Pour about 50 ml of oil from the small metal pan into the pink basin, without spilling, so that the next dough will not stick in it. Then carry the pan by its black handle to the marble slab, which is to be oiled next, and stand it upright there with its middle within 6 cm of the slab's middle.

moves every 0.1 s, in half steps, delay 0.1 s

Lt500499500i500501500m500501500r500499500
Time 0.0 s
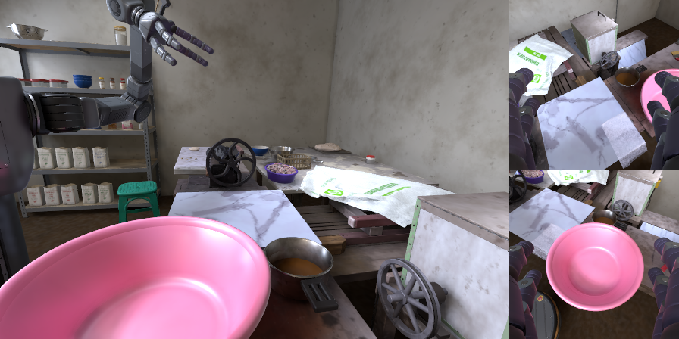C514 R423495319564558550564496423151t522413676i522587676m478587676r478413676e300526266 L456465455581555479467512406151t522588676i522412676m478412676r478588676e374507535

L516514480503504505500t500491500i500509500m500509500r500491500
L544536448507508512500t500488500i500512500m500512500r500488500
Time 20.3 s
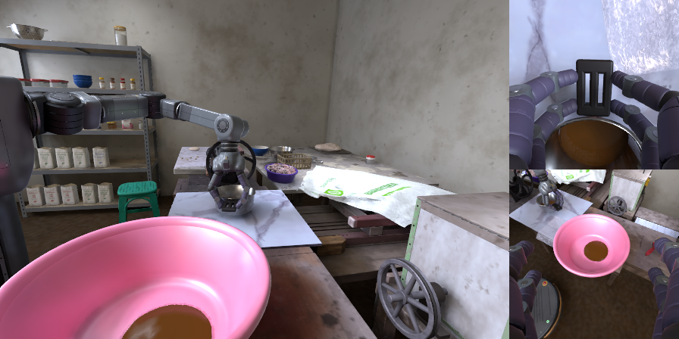C514 R398479293564558550564496423151t522413676i522587676m478587676r478413676e281520265 L485584454503598481400504505040t522530675i522470675m478470676r478530676e397504527

hold
L500496500502502499500
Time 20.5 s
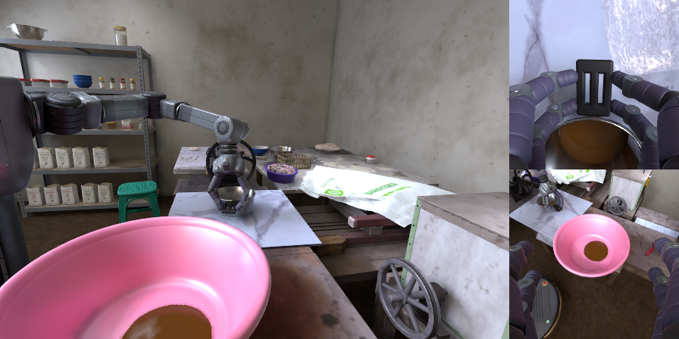C514 R398479293564558550564496423151t522413676i522587676m478587676r478413676e281520265 L485586454504598481400504505040t522530675i522470675m478470676r478530675e397504527

hold
hold
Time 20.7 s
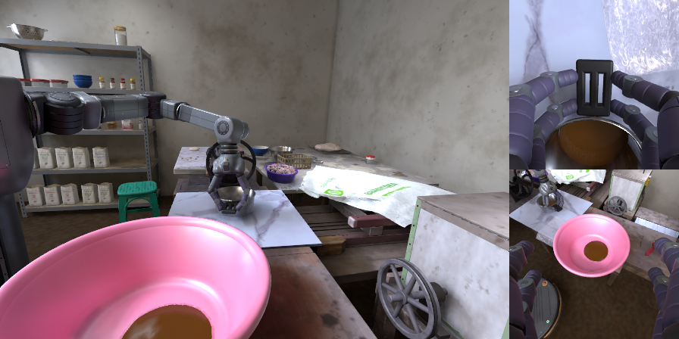C514 R398479293564558550564496423151t522413676i522587676m478587676r478413676e281520265 L486586454504598481400505505040t522530675i522470675m478470676r478530675e397504527

L498498501500500500500t500476492i500535487m500538483r500463484
Lt500492498i500513497m500514496r500486496
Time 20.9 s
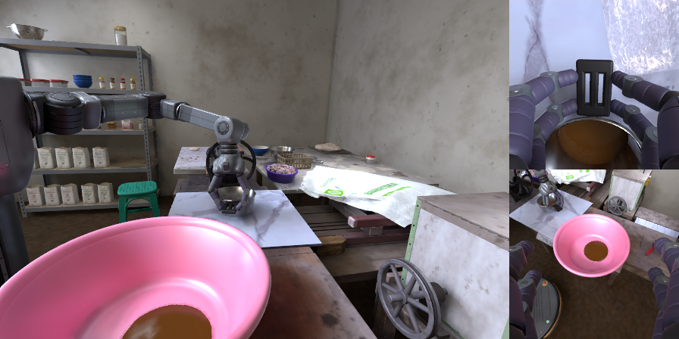C514 R398479293564558550564496423151t522413676i522587676m478587676r478413676e281520265 L486586454504598481400505506040t522530675i522470675m478470676r478530675e397504527

Lt500501500i500499500m500499500r500501500
L500498500t500502500i500498500m500498500r500502500
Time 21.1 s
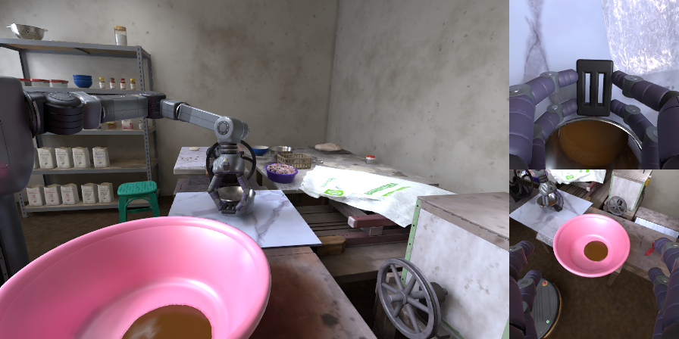C514 R398479293564558550564496423151t522413676i522587676m478587676r478413676e281520265 L485586454504598480400505505041t522530675i522470675m478469676r478530676e397504527

Lt500503500i500497500m500497500r500503500
Lt500503500i500497500m500497500r500503500
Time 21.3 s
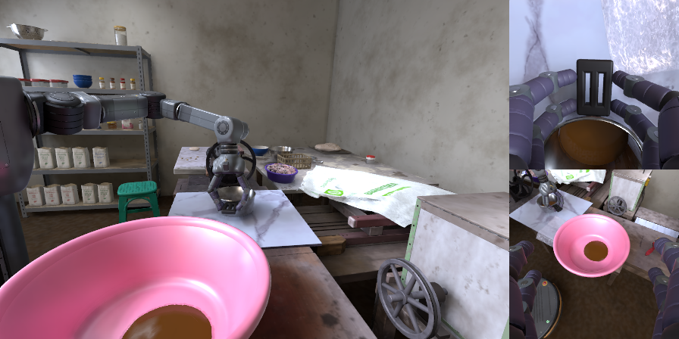C514 R398479293564558550564496423151t522413676i522587676m478587676r478413676e281520265 L485586454504598480400505506045t522532675i522468676m478467676r478532676e397504527

Lt500512500i500488500m500488500r500513500
Lt500520500i500481500m500481500r500519500
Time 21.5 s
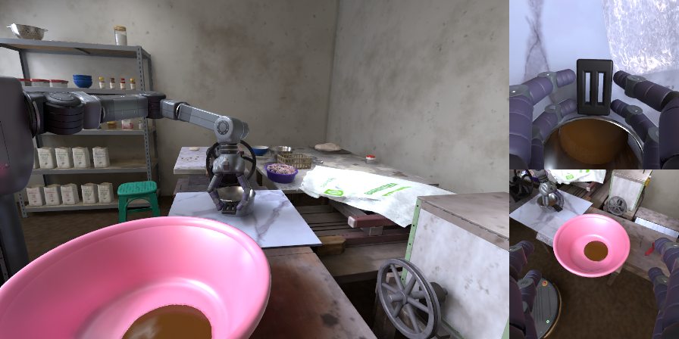C514 R398479293564558550564496423151t522413676i522587676m478587676r478413676e281520265 L486585454504598481400505506048t522534675i522466675m478466676r478534676e397504527

Lt500523500i500476500m500476500r500524500
Lm500483500
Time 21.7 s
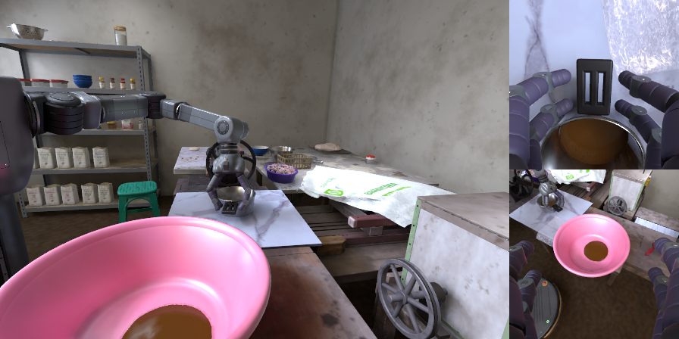C514 R398479293564558550564496423151t522413676i522587676m478587676r478413676e281520265 L485585454504598481400505506067t522544676i522457676m478457676r478543676e397504527

hold
hold
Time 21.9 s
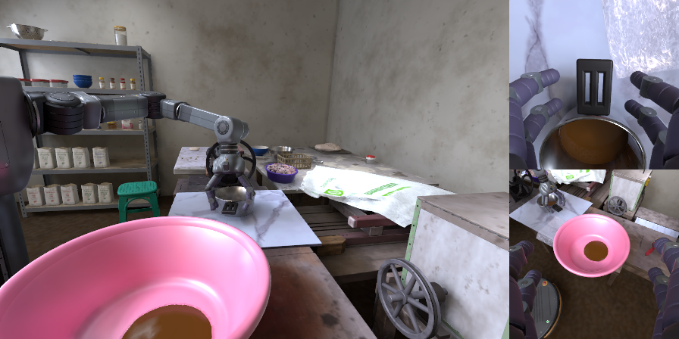C514 R398479293564558550564496423151t522413676i522587676m478587676r478413676e281520265 L485585454504598481400505506095t522557676i522443676m478443676r478557676e397504527

Lr500501500
hold
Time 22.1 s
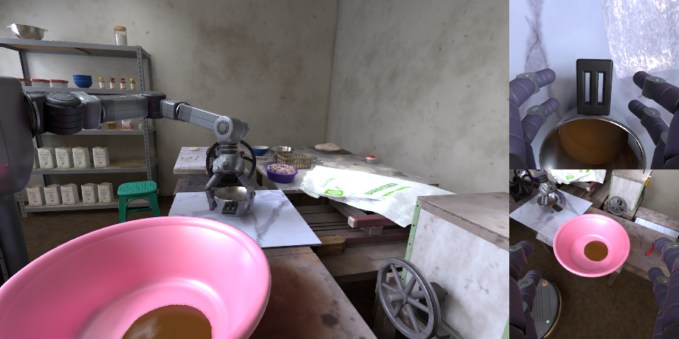C514 R398479293564558550564496423151t522413676i522587676m478587676r478413676e281520265 L485585454504598481400505506099t522559676i522441676m478441676r478560676e397504527

hold
hold
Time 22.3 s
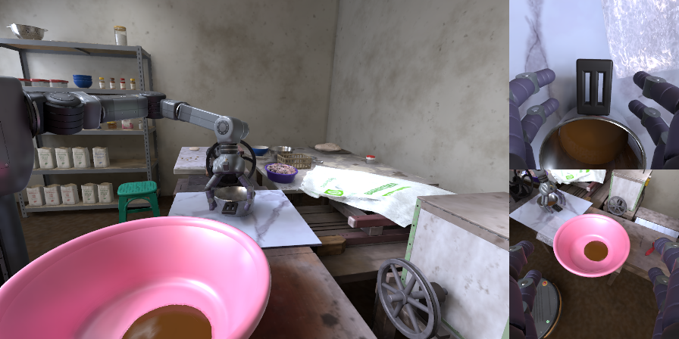C514 R398479293564558550564496423151t522413676i522587676m478587676r478413676e281520265 L485585454504598481400505506100t522559676i522440676m478440676r478560676e397504527

hold
hold
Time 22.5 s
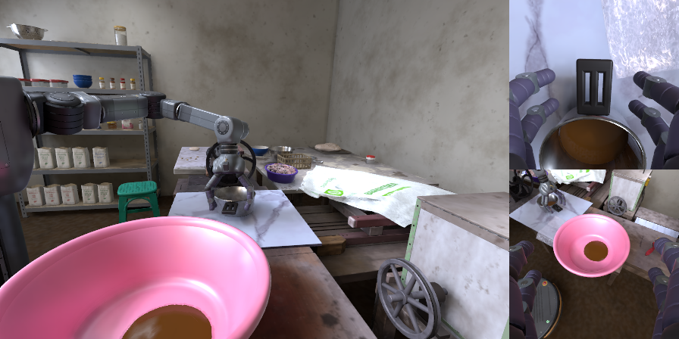C514 R398479293564558550564496423151t522413676i522587676m478587676r478413676e281520265 L485585454504598481400505506100t522559676i522440676m478440676r478560676e397504527

L500496500
L497478499
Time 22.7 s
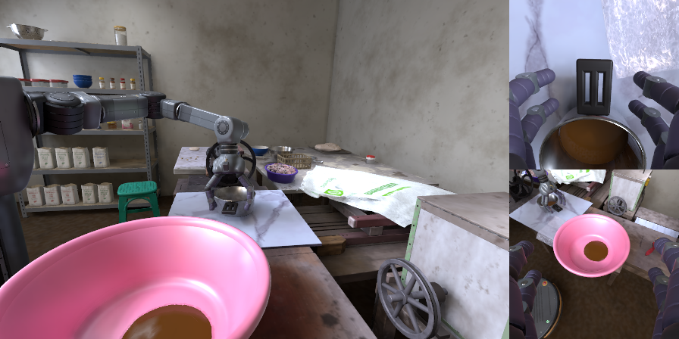C514 R398479293564558550564496423151t522413676i522587676m478587676r478413676e281520265 L485585454504598481400505506100t522559676i522440676m478440676r478560676e397504527

L496456500
L487434501503498494500
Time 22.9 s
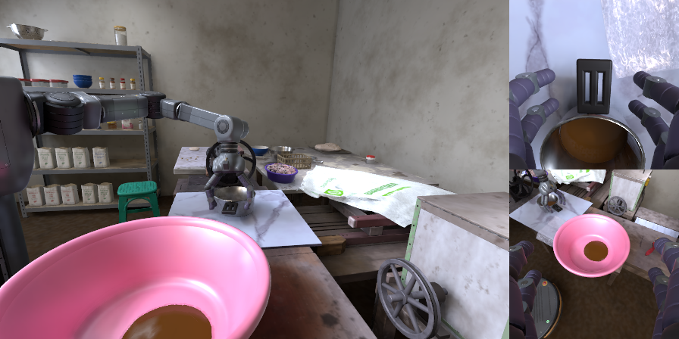C514 R398479293564558550564496423151t522413676i522587676m478587676r478413676e281520265 L485584454504598481400505506100t522559676i522440676m478440676r478560676e397504527

L474422498507496487500e467490514
L459418495512496480500e452486520
